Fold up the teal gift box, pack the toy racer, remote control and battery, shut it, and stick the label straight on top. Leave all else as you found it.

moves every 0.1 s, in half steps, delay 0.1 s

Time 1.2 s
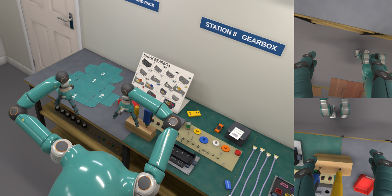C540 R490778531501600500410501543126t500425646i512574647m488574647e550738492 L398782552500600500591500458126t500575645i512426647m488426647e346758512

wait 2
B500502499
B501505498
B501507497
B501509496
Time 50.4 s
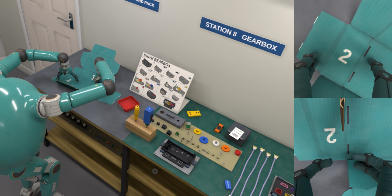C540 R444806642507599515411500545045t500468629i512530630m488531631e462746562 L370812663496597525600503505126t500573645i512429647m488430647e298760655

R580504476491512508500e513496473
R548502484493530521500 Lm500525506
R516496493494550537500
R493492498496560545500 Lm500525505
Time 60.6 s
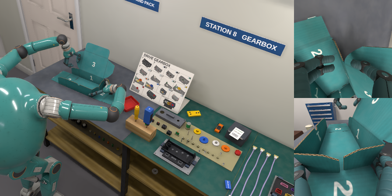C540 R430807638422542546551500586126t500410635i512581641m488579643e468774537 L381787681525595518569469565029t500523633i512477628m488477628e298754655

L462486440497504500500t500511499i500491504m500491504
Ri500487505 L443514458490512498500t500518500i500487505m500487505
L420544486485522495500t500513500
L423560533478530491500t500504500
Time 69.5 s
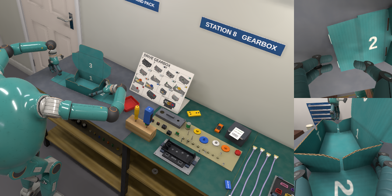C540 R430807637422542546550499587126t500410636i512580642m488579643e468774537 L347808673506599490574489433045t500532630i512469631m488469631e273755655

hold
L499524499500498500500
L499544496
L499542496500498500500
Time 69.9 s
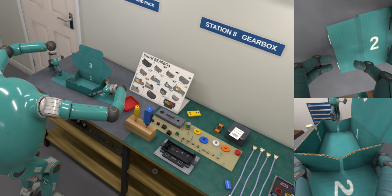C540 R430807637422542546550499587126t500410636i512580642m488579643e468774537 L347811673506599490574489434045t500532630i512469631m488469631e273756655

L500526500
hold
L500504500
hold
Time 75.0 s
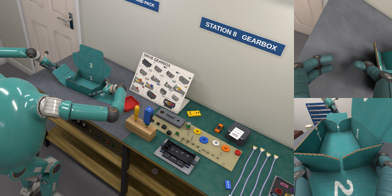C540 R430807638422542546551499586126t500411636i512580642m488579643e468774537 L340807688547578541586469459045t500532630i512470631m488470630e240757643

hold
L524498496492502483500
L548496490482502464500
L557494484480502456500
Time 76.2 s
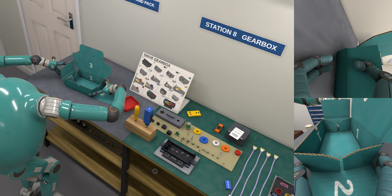C540 R430807638422542546551499586126t500411636i512580642m488579643e468774537 L371799676590540519544413479044t500531630i512470631m488470630e246773643

L580486476497500497500e569536520
L560494484507502519500
L531502492515504538500
L517506495519506548500t500501500
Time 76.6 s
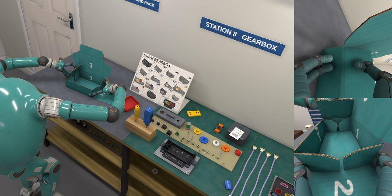C540 R430807638422542546551499586126t500411636i512580642m488579643e468774537 L385797671586547519550417476043t500530629i512470631m488470630e261778649

L513510493519506548500
L509508495512504530500t500502502
L503506497504502513500t500503502
Lt500503503
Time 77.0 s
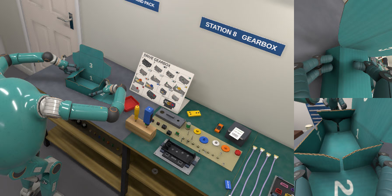C540 R430807638422542546551499586126t500411636i512580642m488579643e468774537 L386798671575562522566433467043t500530628i512470631m488470630e269772652

hold
L501508499t500503503
hold
hold
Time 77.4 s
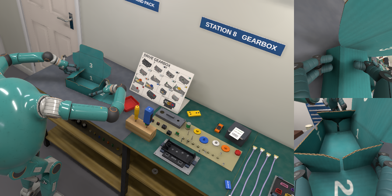C540 R430807638422542546551499586126t500411636i512580642m488579643e468774537 L386798670575563522566433467044t500531629i512470631m488470630e269772652

hold
hold
Lt500502502
hold
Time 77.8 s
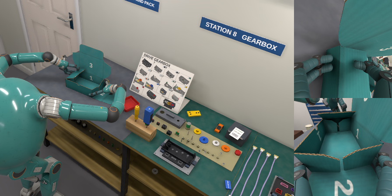C540 R430807638422542546551499586126t500411636i512580642m488579643e468774537 L386798670575563522566433467045t500532630i512470631m488470630e269772652

R500500500500500500500
hold
Lt500501501
hold
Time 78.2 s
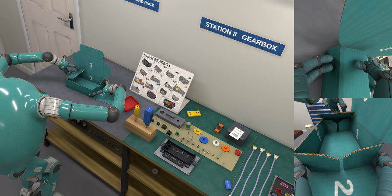C540 R430807638422542546551499586126t500411636i512580642m488579643e468774537 L386798670575563522566433467045t500532630i512470631m488470630e269772652

Rt500511506i500485506m500493503 L500506500501500504500t500499500i500504500m500503500
Rt500504502i500494502m500497501 L503514497511500526500t500497500i500505500m500505501
Rt500499500i500501500m500501500 L507526496520502550500t500496500i500505500
Rt500498499i500502499m500502499 L507534496524502563500i500505500m500505500
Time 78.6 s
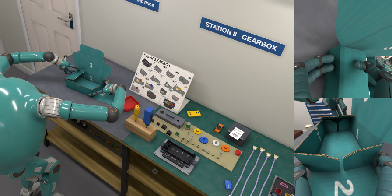C540 R430807638422542546551499586126t500410636i512581642m488580643e468774537 L387799670567569525573442463041t500531630i512473631m488473631e272770653

Rt500497498i500502498m500503498 L503540497524500566500t500499500i500505500m500505500
Rt500498498i500502498m500503498 L497544500520500558500i500505500m500500499
Rt500498497i500502498 L493544501517500550500t500501500i500505500m500499500
R501500501t500499499i500504498m500503498 L490540504512500536500i500505500
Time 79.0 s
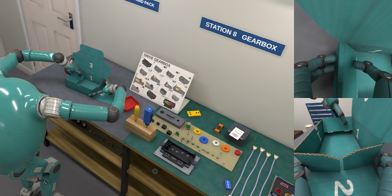C540 R430807638422542546551499586126t500406633i512585639m488584641e468774537 L386808670531587539589488456035t500530629i512479631m488476631e294762655

Rm500503498 L493534504507500524500t500493498i500504498m500505498
L493526504503500514500t500486495i500507496m500511496
Rt500501501 L493516504t500481492i500511493m500515493
L494506503t500486494i500509495m500511495
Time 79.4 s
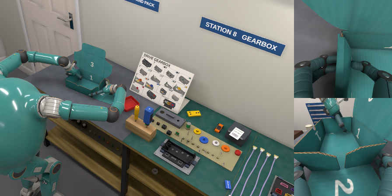C540 R430807638422542546551499586126t500405633i512587638m488586639e468774537 L385813671521588542590500456023t500523627i512484628m488482628e299762654

L494504500t500486495i500512495m500510497
L497502500t500487496i500512496
L500500500t500488496i500513496m500509498
Rt500501500 L501498499t500489495i500513495m500510497
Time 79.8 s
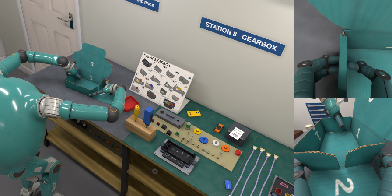C540 R430807638422542546551499586126t500406633i512587638m488586639e468774537 L384813671520588542590500456010t500515626i512488627m488488627e298762655

Ri500499500 L501496499t500490495i500513495m500510497
L501494499t500489495i500513495m500509497
L500494500t500488494i500513494m500510496
Lt500487493i500514493m500511495
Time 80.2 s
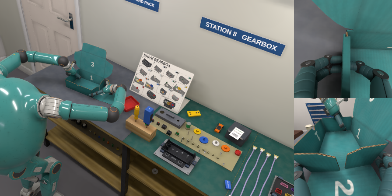C540 R430807638422542546551499586126t500406632i512587637m488586639e468774537 L384812671520588542590500456004t500513627i512492629m488492628e298762655

Rt500502501 Lt500486492i500515492m500512494
Ri500498501 Li500515492
Rt500499500i500502499
Rt500502502i500499501m500497502
Rt500506503i500496502m500494503
Rt500508505i500495503m500493504
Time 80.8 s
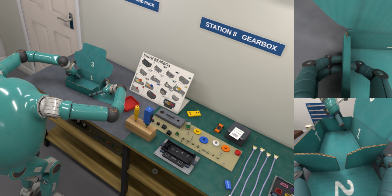C540 R430807638422542546551499586126t500406633i512588637m488585640e468774537 L384812671520588542590500456004t500513628i512492630m488492629e298762655

R499500499500498500500t500504502i500497501m500497501
Ri500496502m500497501
Rt500501501i500497502
Rt500502502i500496503m500496502
Rt500505504i500493504m500494503
Rt500505503i500494503m500495502 L501500499508502500500t500489494i500512494m500510494
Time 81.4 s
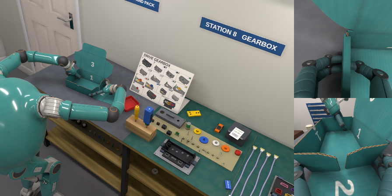C540 R430807637422542546550499586126t500408634i512588638m488583641e468774537 L384812671520588542590500456004t500513628i512492630m488492629e298762655

R499500501t500503502i500497502m500497502 L501500499524502502500t500492496i500509496m500507496
Rt500501500i500499501m500498501 L500502497532502502500t500493497i500508496m500506497
Rt500499499m500499500 L500506497528502501500
Rt500498499i500499500m500499500 L499512499520502498500t500494497i500509494m500505497
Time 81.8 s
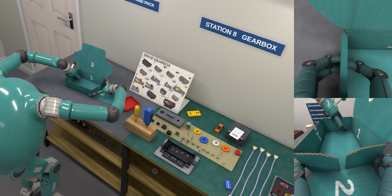C540 R430807637422542546550499586126t500409634i512587638m488583641e468774537 L384812671520582554590507456004t500514629i512492631m488492629e299762654

Ri500500499m500500501 L499518499516502496500m500504498
Ri500499500 L499522499511500497500t500495497
Ri500500501 L499524499i500506496m500503499
Rt500502501
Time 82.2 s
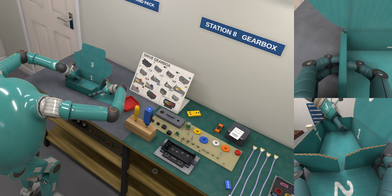C540 R430807637422542546550499587126t500406633i512587638m488584641e468774537 L384812671522576561589509456004t500514629i512492632m488493629e299763654

hold
hold
hold
Rt500500501 L497518500499500499500t500497499i500503498m500502500
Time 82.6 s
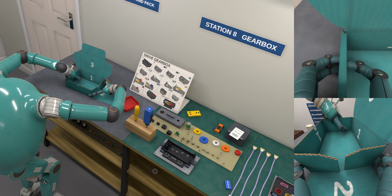C540 R430807637422542546550499587126t500407633i512588638m488583641e468774537 L384812671522577560589509456005t500514629i512491631m488492629e299763654

R503500500497500497500t500499500 L497514500489498500500t500499500i500501500m500501500
R510496493492498489500t500499499i500502499m500502499 L499506501483498500500t500502500i500499500m500499500
R519492488488494479500t500498497i500504497m500503497 L499500501479500501500t500503500i500497500m500497500
R524488482486494474500t500493494i500511493m500513491 L499494501480500500500t500504500i500496500m500496500
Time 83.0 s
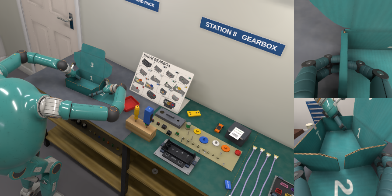C540 R431807637423546544549500587126t500406633i512587638m488583641e468773537 L384813671521583552590505456006t500515629i512491632m488491629e299763654

R526486481485494473500t500493494i500511493m500515490 L499488501486498500500t500507501i500490500m500492500
R527486482485494473500t500497497 L500484503492498500500t500511501i500487499m500488500
R524486485486494474500t500501500i500503498 L501484501497500500500t500507501m500489501
R516492490490496484500t500501501 L500490500t500503500
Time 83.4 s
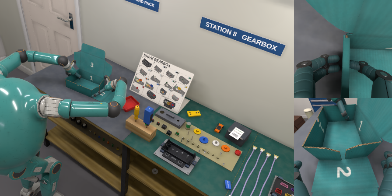C540 R437804632433566534545500589126t500400627i512599631m488598632e470762539 L384810671520589542590500456026t500524630i512480631m488482629e298761655

hold
R500500500499500499500
hold
hold
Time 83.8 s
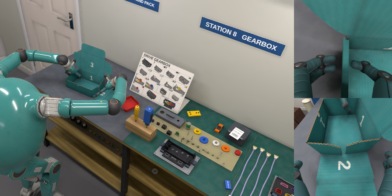C540 R439804631436571531544500590126t500401628i512599631m488599631e470761539 L384810671521588542590500456032t500525630i512476630m488477630e298760655

hold
Rt500503503i500496502m500497502
Rt500511509i500489508m500489508
Rt500519514i500481512m500480513
Rt500520514i500479513m500479513
Rm500484509
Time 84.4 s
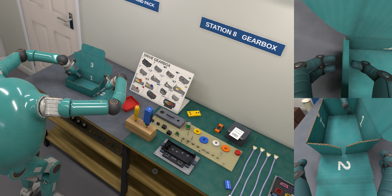C540 R439804631436571531544500590126t500410636i512590638m488590638e470761539 L384810671521588542590500456032t500525630i512476630m488477630e298760655

hold
Rt500503502
hold
R500498497503496497500t500505500i500495500m500495500 L499496499t500503499i500497500m500496500
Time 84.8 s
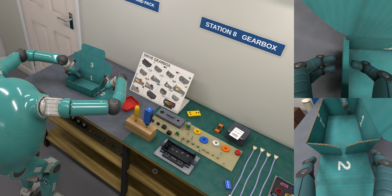C540 R439804631436571531544500590126t500424645i512574647m488574647e470761539 L384810671521588542590500456032t500525630i512476630m488477630e298760655

R503488489514480486500t500513500i500488500m500488500 L493466484501500499500t500510503i500488506m500487506
R506476477529462475500i500489500m500489500 L486432469504500499500t500513510i500480516m500480516
R506472475535454470500t500510499i500490499m500489499 L487418460504502499500t500521515i500482514m500481514
R506476475535450467500t500507500i500489500m500489500e505476479 L497422459503506500500
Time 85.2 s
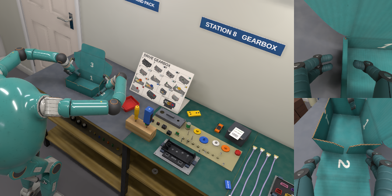C540 R439801629439574530530487594111t500435646i512564647m488564647e470759537 L383802668521588543590500456052t500534634i512465638m488465638e297757655

R508478476535448467500t500506500i500489500m500489500e505474482 L531438457498524507500i500493503m500492503
R509480478535446467500t500505500i500488500m500488500 L566460453496544513500i500495501e557466490
R507484479532442467500t500506500i500489499m500488498 L582492449494556514500m500497501
R509486480532440467500t500507500i500489494m500488493 L576522455494556511500t500501500
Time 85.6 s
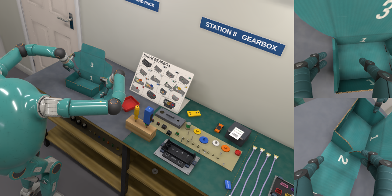C540 R441796623449581528481458589088t500444646i512549647m488548647e471754532 L391789657526589537577504437082t500550646i512451647m488450647e306748654

R509492483530438465500t500508500i500488488m500488487 L549548470496542507500
R507496485529438467500t500509498i500488485m500489486 L520556486499524501500
R506498486526436467500t500509494i500496493m500496493 L504566496500510500500
R509502486526434467500t500509491i500496495m500497496 L500570500
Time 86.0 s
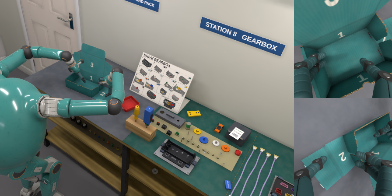C540 R443795620457587525440452563065t500452645i512534636m488534635e471753531 L400797651530591528559506419084t500551646i512450647m488449647e310752652

R509504489525432468500t500510488 L500562500
R509508489522432468500t500511493i500499499m500499499 L500546500
R507510490519432468500t500510500i500494498m500494498e500496500 L499534501
R509512492518430469500t500498501i500499500m500499500e500496500 L499526501
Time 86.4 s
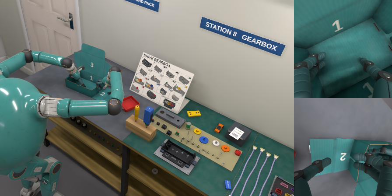C540 R445796616468592521407466510046t500467633i512531631m488531631e472753531 L400811651530591528558506418084t500551646i512450647m488449647e309760652

R510514493516430471500t500499496 L499520501t500501500
R510518493513430471500t500500496i500500499m500501500
R510518493509434472500t500506497i500495498m500495498 Lm500501500
R509518492508434473500t500501498i500501500m500501500
